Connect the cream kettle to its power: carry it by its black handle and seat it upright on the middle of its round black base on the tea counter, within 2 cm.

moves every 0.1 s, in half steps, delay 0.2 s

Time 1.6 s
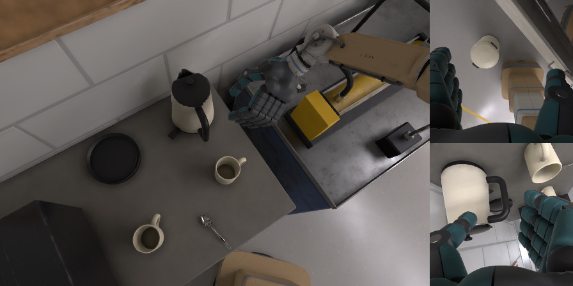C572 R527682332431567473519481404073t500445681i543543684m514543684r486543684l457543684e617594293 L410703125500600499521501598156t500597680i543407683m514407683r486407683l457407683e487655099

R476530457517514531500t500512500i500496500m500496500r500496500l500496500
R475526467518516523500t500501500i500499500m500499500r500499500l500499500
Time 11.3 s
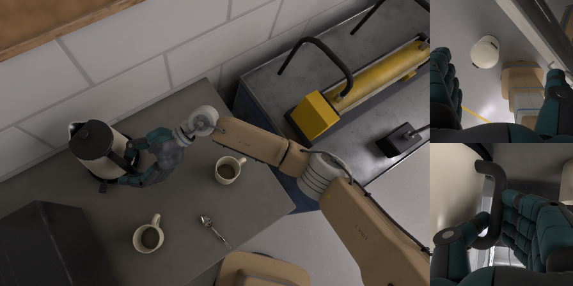C572 R451697288424549457553508416017t500469681i543512683m514512683r486512683l457512683e576660279 L410703125500600499521501598156t500597680i543407683m514407683r486407683l457407683e488655099

hold
R501494496500500500500t500523492i500492497m500492497r500492497l500492497
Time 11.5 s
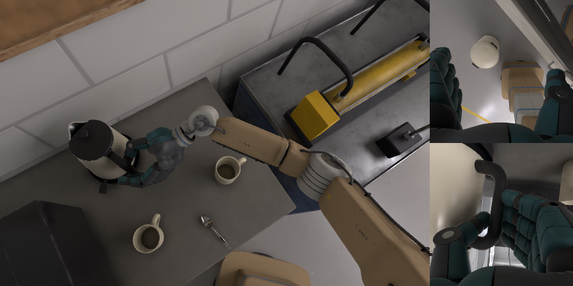C572 R451697288424549457553508416017t500469681i543512683m514512683r486512683l457512683e576661279 L410703125500600499521501598156t500597680i543407683m514407683r486407683l457407683e488655099

Rt500508498i500497499m500497499r500497499l500497499
Rt500499500i500501500m500501500r500501500l500501500
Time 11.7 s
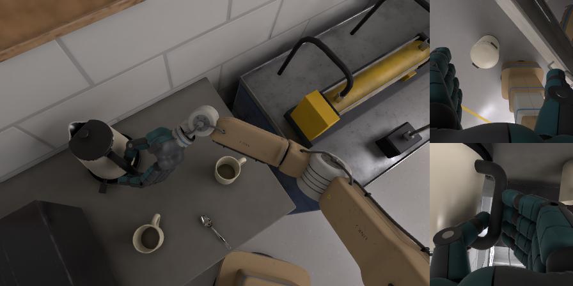C572 R451697288425549456553506415017t500469681i543512683m514512683r486512683l457512683e575660279 L410703125500600499521501598156t500597680i543407683m514407683r486407683l457407683e488655099

Rt500498500i500502500m500502500r500502500l500502500
Rt500498500i500502500m500502500r500502500l500502500
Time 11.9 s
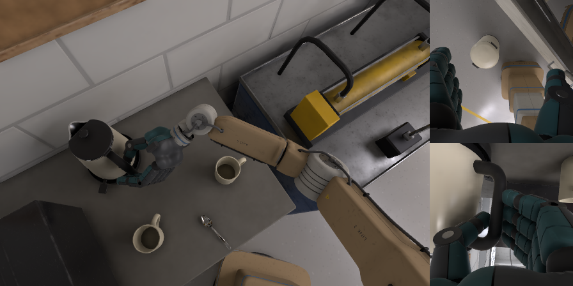C572 R450697288425549456553506415019t500468681i543512683m514512683r486512683l457512683e575660279 L410703125500600499521501598156t500597680i543407683m514407683r486407683l457407683e488655099

Rt500498500i500502500m500502500r500502500l500502500
Rt500495500i500507500m500507500r500507500l500507500
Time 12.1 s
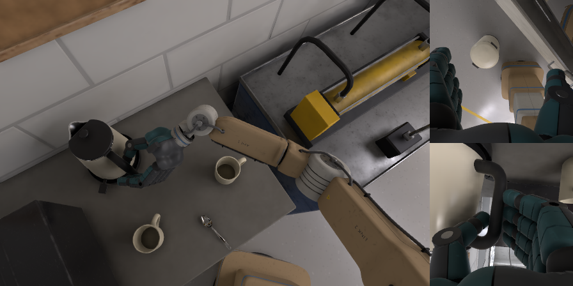C572 R450696288424549457553507416022t500466682i543514684m514514684r486514684l457514684e575660279 L410703125500600499521501598156t500597680i543407683m514407683r486407683l457407683e488655099

Rt500490499i500520500m500516500r500516500l500516500
Rt500486499i500519500m500516500r500516500l500516500
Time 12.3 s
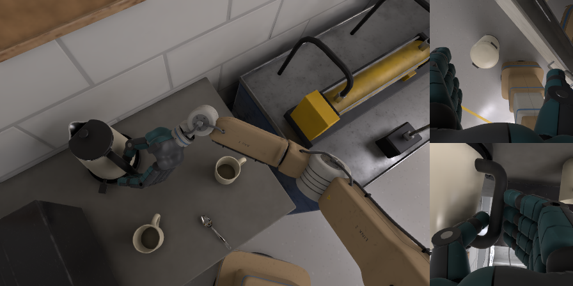C572 R450696288424549457553508416025t500465682i543516684m514516684r486516684l457516684e576660279 L410703125500600499521501598156t500597680i543407683m514407683r486407683l457407683e487655099

Rt500490499i500518500m500517500r500517500l500517500
Rt500496499m500511500r500511500l500511500
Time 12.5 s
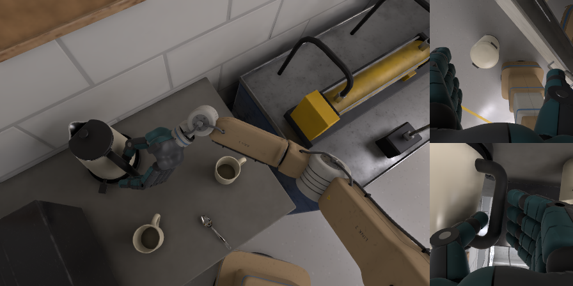C572 R450696288424549457553508416037t500461681i543524684m514524684r486524684l457524684e576660279 L410703125500600499521501598156t500597680i543407683m514407683r486407683l457407683e487655099

Rt500501500
Rt500503500
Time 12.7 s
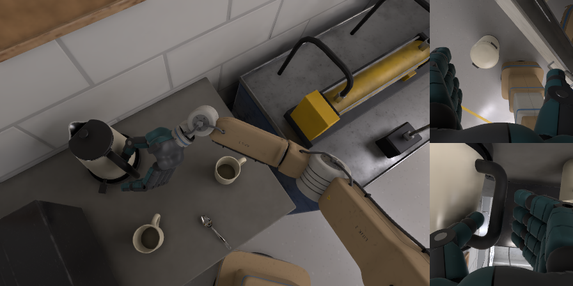C572 R451696288424549457553508416055t500454681i543535684m514535684r486535684l457535684e576660279 L410703125500600499521501598156t500597680i543407683m514407683r486407683l457407683e487655099

Rt500504500
hold
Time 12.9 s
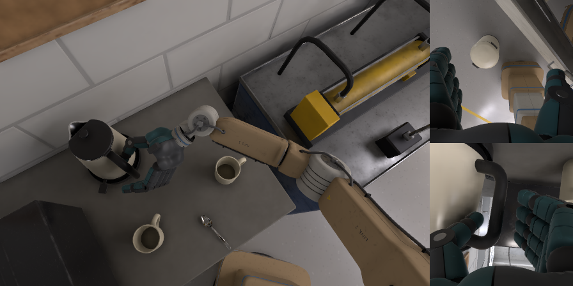C572 R451697288424549457553508416057t500455681i543538684m514538684r486538684l457538684e576661279 L410703125500600499521501598156t500597680i543407683m514407683r486407683l457407683e487655099

hold
R505494497
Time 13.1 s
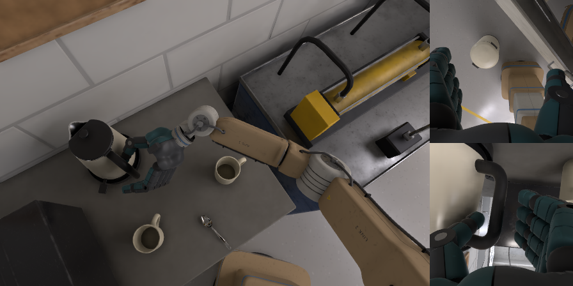C572 R451697288424549457553508416056t500457681i543538684m514538684r486538684l457538684e576661279 L410703125500600499521501598156t500597680i543407683m514407683r486407683l457407683e487655099

R512492502
R522488509
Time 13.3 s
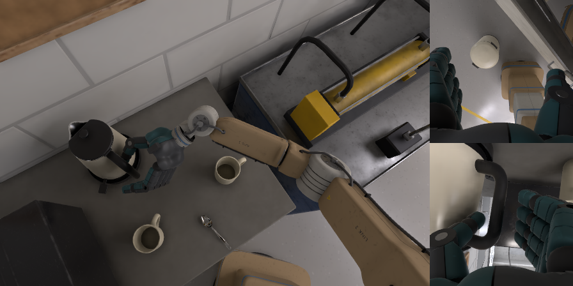C572 R451696288424549457553508416055t500458681i543538684m514538684r486538684l457538684e576660279 L410703125500600499521501598156t500597680i543407683m514407683r486407683l457407683e487655099

R535478515
R547464523
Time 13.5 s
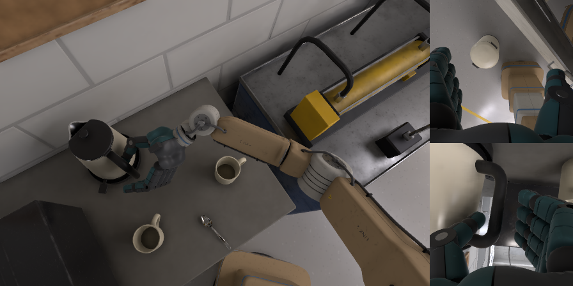C572 R453696289424549457553508416055t500458681i543538684m514538684r486538684l457538684e578660280 L410703125500600499521501598156t500597680i543407683m514407683r486407683l457407683e487655099

R561444532
R567428534
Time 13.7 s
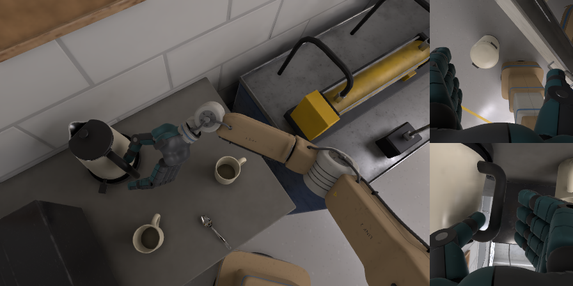C572 R457693291424549457553508415054t500458681i543538684m514538684r486538684l457538684e583657282 L410703125500600499521501598156t500597680i543407683m514407683r486407683l457407683e487655099

R562418530
R549420524
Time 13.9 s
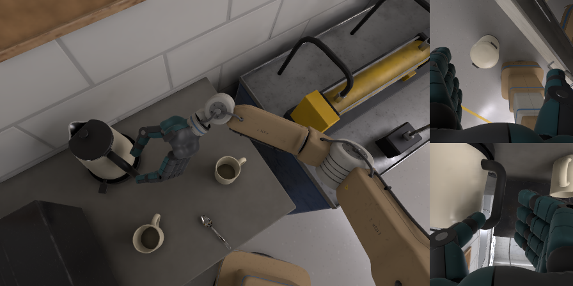C572 R464685296424549457553508415054t500458681i543538684m514538684r486538684l457538684e590650287 L410703125500600499521501598156t500597680i543407683m514407683r486407683l457407683e487655099

R532432517
R522446509
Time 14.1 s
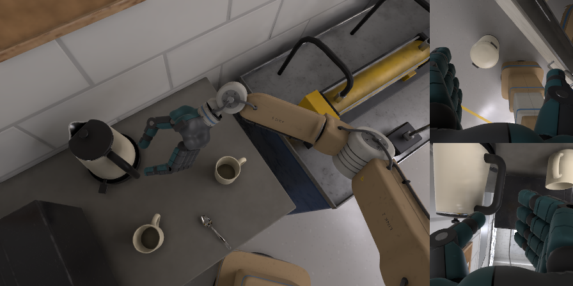C572 R469679298424549457553508415054t500458681i543538684m514538684r486538684l457538684e593646289 L410703125500600499521501598156t500597680i543407683m514407683r486407683l457407683e487655099

R512468502
hold
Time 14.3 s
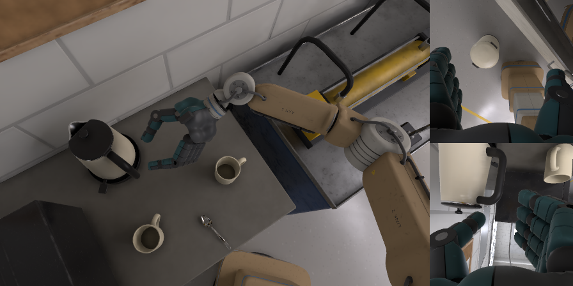C572 R472673300424549457553508415054t500458681i543538684m514538684r486538684l457538684e597638292 L410703125500600499521501598156t500597680i543407683m514407683r486407683l457407683e487655099

hold
hold
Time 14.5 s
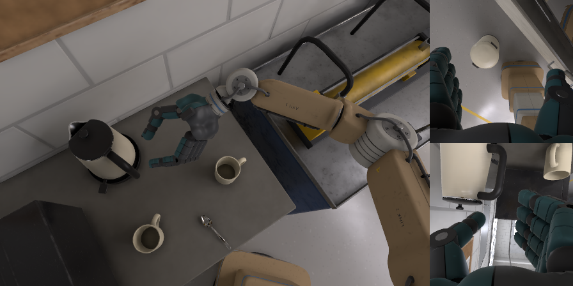C572 R472670300424549457553508415054t500458681i543538684m514538684r486538684l457538684e599635293 L410703125500600499521501598156t500597680i543407683m514407683r486407683l457407683e487655099

hold
hold
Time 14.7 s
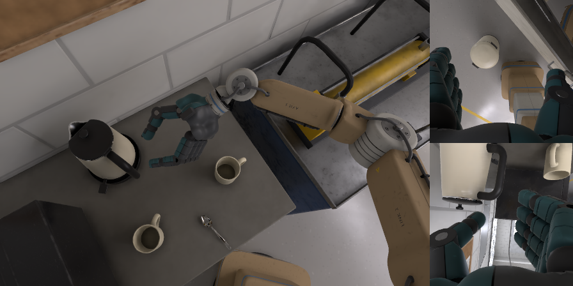C572 R472671300424549457553508416054t500458681i543538684m514538684r486538684l457538684e599635293 L410703125500600499521501598156t500597680i543407683m514407683r486407683l457407683e487655099

R506494496
R506490496
R506490496
hold
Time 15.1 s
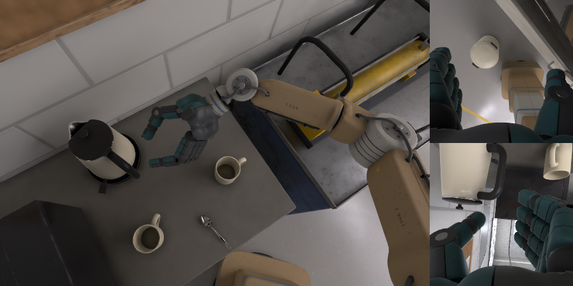C572 R473670300424549457553508416054t500458681i543538684m514538684r486538684l457538684e599635293 L410703125500600499521501598156t500597680i543407683m514407683r486407683l457407683e487655099

hold
hold
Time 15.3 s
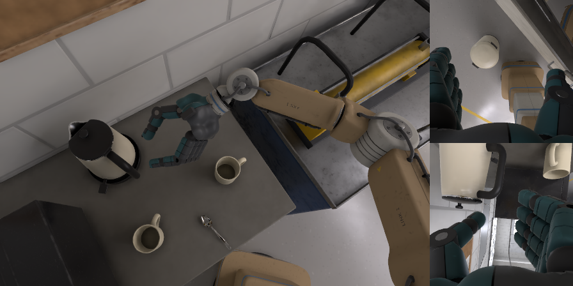C572 R473670300424549457553508416054t500458681i543538684m514538684r486538684l457538684e599634293 L410703125500600499521501598156t500597680i543407683m514407683r486407683l457407683e487655099

hold
hold
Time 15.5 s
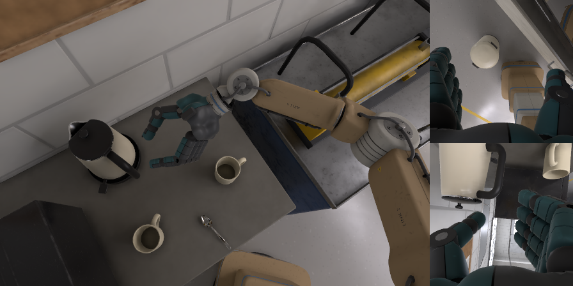C572 R473670300424549457553508416054t500458681i543538684m514538684r486538684l457538684e599634293 L410703125500600499521501598156t500597680i543407683m514407683r486407683l457407683e487655099

hold
hold
